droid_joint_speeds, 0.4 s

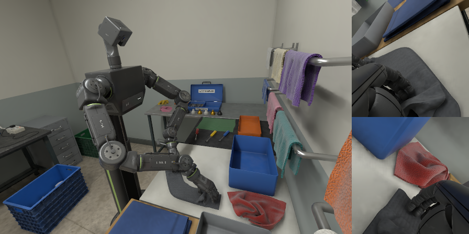R joints 38 31 -67 75 14 -46 60, 572 -170 821, 3 0 -100, 100 0 3, 50, tips 13 8 104, 17 70 105, 3 71 105, -11 71 102, -23 73 91. L joints 54 24 -113 102 8 -39 61, 343 -39 821, 1 -3 -100, -53 85 -3, 50, tips 13 -8 104, 18 -71 105, 3 -71 105, -11 -71 102, -24 -73 91. Torso joints 857. Base. Camera 701 -718 1447, -38 84 -38, 92 38 -9

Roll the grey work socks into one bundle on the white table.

[0.05, 0.02, 0.02, 0.05, 0.07, -0.06, -0.05, 0.38, 0.000, 0.000, 0.000, 0.000, 0.000, 0.000, 0.000, 0.000, 0.000, 0.000, 0.000, 0.000, 0.000, 0.000, 0.000, 0.05, 0.08, 0.00, 0.15, 0.03, -0.07, -0.01, 0.37, 0.000, 0.000, 0.000, 0.000, 0.000, 0.000, 0.000, 0.000, 0.000, 0.000, 0.000, 0.000, 0.000, 0.000, 0.000, 0.000, 0.000, 0.000, 0.000]
